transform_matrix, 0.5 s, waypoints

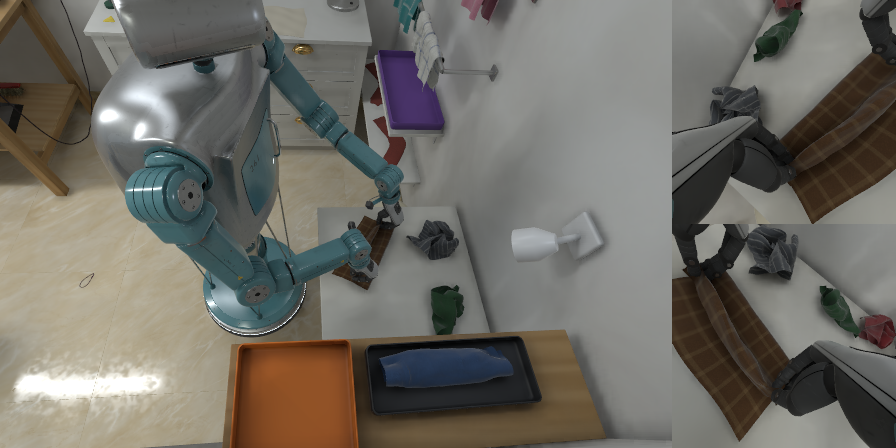R 420 -89 40, -38 2 -93, 93 -4 -38, 0, tips 16 42 123, 22 54 125, 4 52 124. L 482 118 40, -36 11 -93, -89 26 38, 0, tips 14 -42 123, 20 -55 125, 5 -54 124. Base. Camera 357 -536 1079, -2 51 -86, 98 17 8
right matrix: 0.043 0.926 -0.376 0.420 0.999 -0.039 0.017 -0.089 0.001 -0.377 -0.926 0.040; gripper: 0.000; thumb: 0.016 0.042 0.123; index: 0.022 0.054 0.125; middle: 0.004 0.052 0.124
left matrix: -0.284 -0.888 -0.361 0.482 -0.959 0.264 0.106 0.118 0.001 0.376 -0.926 0.040; gripper: 0.000; thumb: 0.014 -0.042 0.123; index: 0.020 -0.055 0.125; middle: 0.005 -0.054 0.124
base: 0.000 0.000 0.000

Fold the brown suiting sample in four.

right matrix: 0.044 0.900 -0.435 0.407 0.999 -0.039 0.020 -0.084 0.001 -0.435 -0.900 0.032; thumb: 0.017 0.054 0.118; index: 0.021 0.044 0.121; middle: 0.004 0.049 0.123
left matrix: -0.284 -0.864 -0.417 0.470 -0.959 0.257 0.120 0.122 0.003 0.433 -0.901 0.033; thumb: 0.016 -0.054 0.118; index: 0.020 -0.045 0.121; middle: 0.005 -0.050 0.122
